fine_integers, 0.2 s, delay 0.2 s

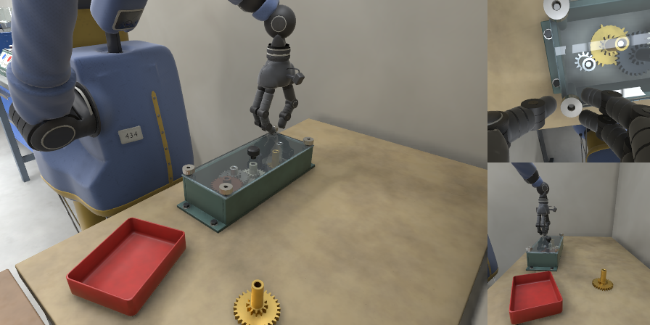R 481 210 926, 0 0 -100, -20 -98 0, 28, tips 0 -26 176, 15 24 177, -15 24 177. Base. Camera 1000 -501 1283, -58 65 -48, 74 67 0
48113,21010,92647,-31247,3139,-42,2808,0,-2644,17647,1517,2430,17728,-1517,2398,17734,0,0,0

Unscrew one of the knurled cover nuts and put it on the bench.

48233,20870,92642,-27409,15426,-15,2959,0,-2618,17636,1517,2520,17799,-1517,2487,17780,12,-7,-1
